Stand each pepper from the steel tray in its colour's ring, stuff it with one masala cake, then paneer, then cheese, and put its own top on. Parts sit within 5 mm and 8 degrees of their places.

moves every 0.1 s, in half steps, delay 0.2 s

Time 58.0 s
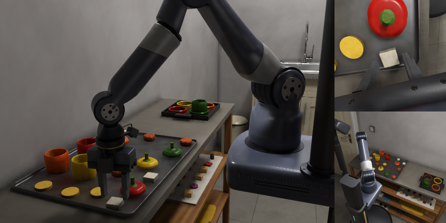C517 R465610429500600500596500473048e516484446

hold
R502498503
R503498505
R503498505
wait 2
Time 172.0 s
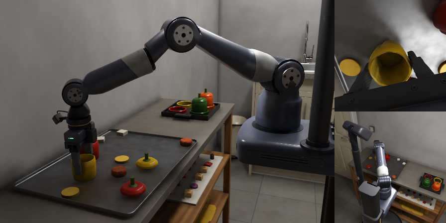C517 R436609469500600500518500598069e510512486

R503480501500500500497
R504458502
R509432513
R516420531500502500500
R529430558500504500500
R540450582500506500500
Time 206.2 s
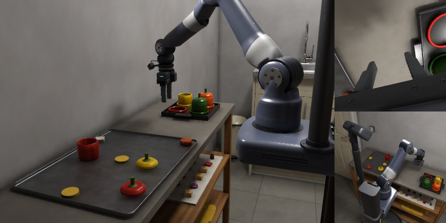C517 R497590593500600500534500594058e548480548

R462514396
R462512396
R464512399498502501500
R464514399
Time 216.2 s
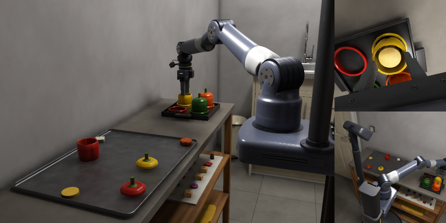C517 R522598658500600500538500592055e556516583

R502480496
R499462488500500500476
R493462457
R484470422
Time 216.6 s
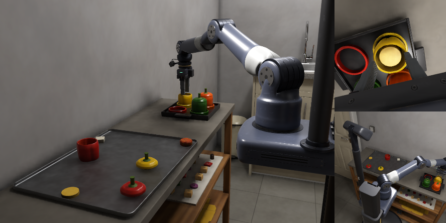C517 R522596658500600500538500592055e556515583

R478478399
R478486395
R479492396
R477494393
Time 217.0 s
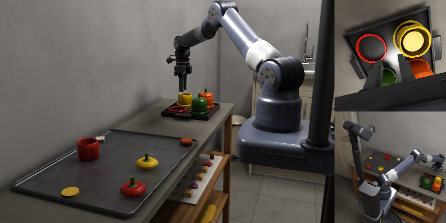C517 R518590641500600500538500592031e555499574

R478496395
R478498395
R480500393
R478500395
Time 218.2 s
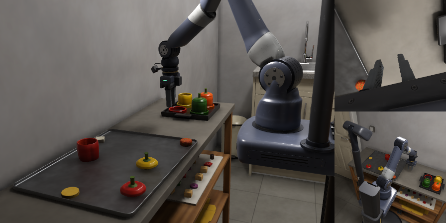C517 R502590572500600500538500592031e551472537

R479504396
R478506399
R477508397
R478508399
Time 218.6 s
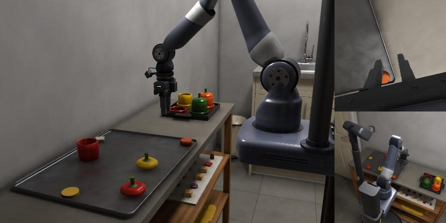C517 R497592549500600500538500592031e549470526

R479508396
R477508397
R477510400
R476512398
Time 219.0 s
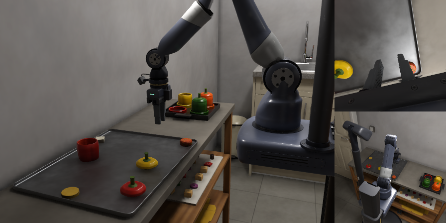C517 R491594526500600500538500592031e546470516

R477514397
R480514401
R479516403
R482520411
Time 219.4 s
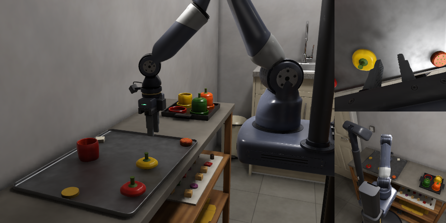C517 R486596504500600500538500592031e541472506

R486522435
R492520462
R498512482
hold
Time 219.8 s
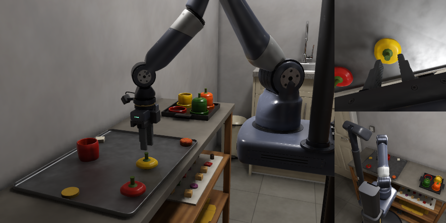C517 R482601487500600500538500592031e536476496

R501498502500500500500
hold
R502500503
R503510505
R503520508
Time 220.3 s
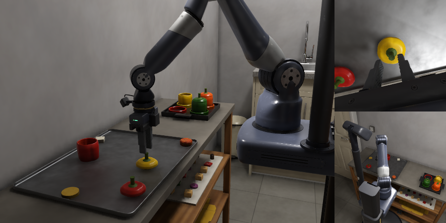C517 R482602485500600500538500592031e535478495

R502524506
R501520504
R501512502
hold
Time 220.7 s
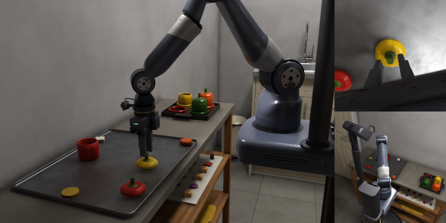C517 R482606486500600500538500592031e533479495

hold
R503498501500500500478
hold
hold
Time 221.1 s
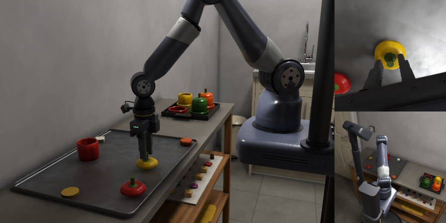C517 R482608486500600500538500592031e532480495

hold
hold
hold
hold
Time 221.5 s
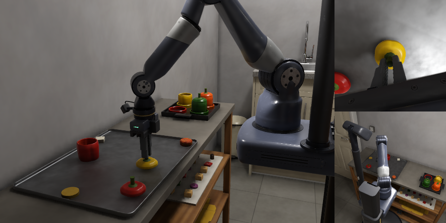C517 R482608486500600500538500592012e532480495

R502498503
hold
R502498503
R502500503
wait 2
R501480502
R504458507
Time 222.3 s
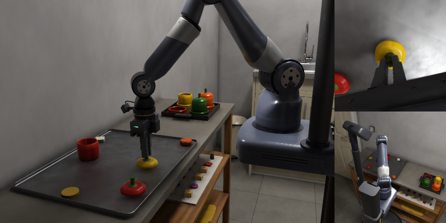C517 R482608486500600500538500592012e532480495

R510440529
R515436555500498500500
R520442580500496500500
R524458594500494500500
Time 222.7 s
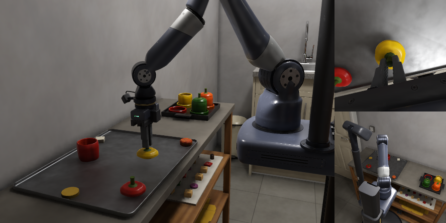C517 R483598491500600500538500592012e536476497

R525468603500494500500
R525474603500494500500
R527476605500494500500
R525480603500494500500
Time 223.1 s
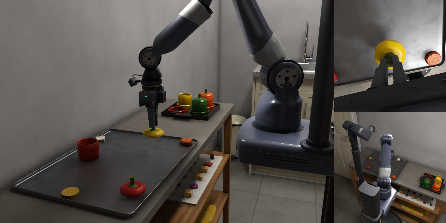C517 R488589511500600500534500594012e545469507

R525482606502494499500
R526484608502492499500
R526486608501492502500
R526486608501492502500
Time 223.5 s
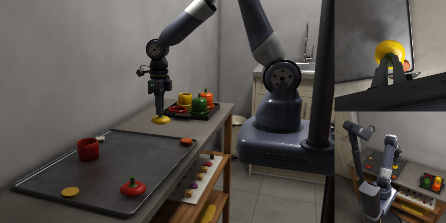C517 R493585534500600500530500595012e551467516

R524488604502492499500
R525490606502492499500
R525490606500494500500
R527490605500494500500
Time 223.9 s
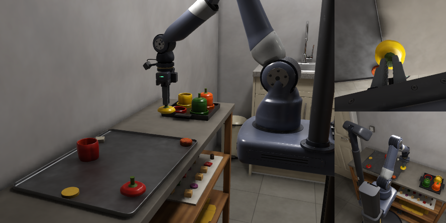C517 R498583558500600500524500597012e554467525

R525492606502492499500
R524494604503492501500
R526494608503492501500
R525494603500492500500
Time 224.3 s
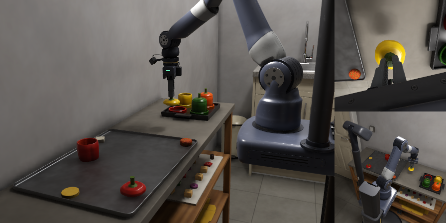C517 R504581581500600499518500598012e555470536

R524494604500494500500
R525496606502494499500
R527496605502492499500
R525498606501492502500
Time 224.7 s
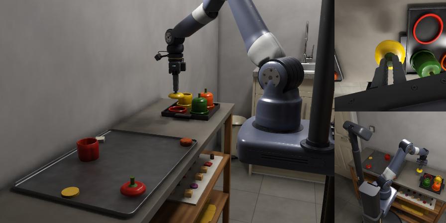C517 R510580604500600499513501599012e556475547

R524500604501494502500
R525500606500494500500
R527500605502494499500
R528504607503494501500
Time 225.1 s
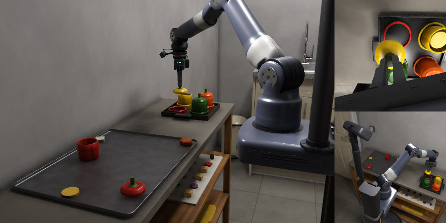C517 R515580627500600499507501600012e556484561

R524506602
R520510592500496500500
R515514567
R511518541
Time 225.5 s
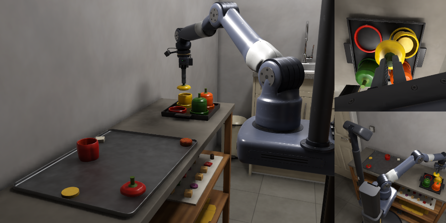C517 R521581650500600499504501600012e557499575

R505508518503500501500
hold
hold
R501498497
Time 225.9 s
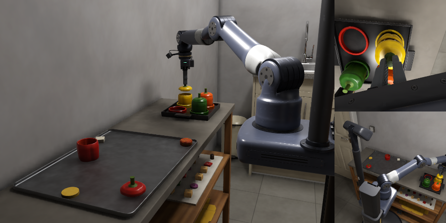C517 R523585658500600499502500600012e557512582

hold
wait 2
R499498496
hold
hold
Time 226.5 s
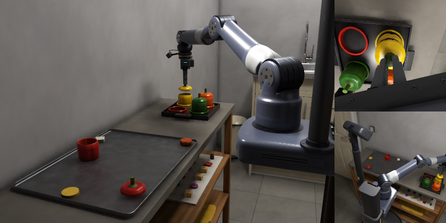C517 R523585658500600500503500600012e557512582

hold
R501508497
R501518497
R501524497
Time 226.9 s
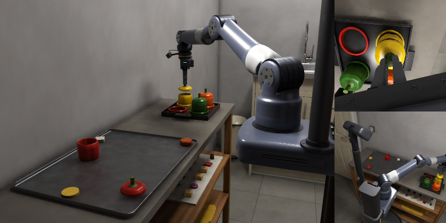C517 R522585658500600500503500600012e557511582

R502524499
R502520499
R502516499500500500516
R501508497
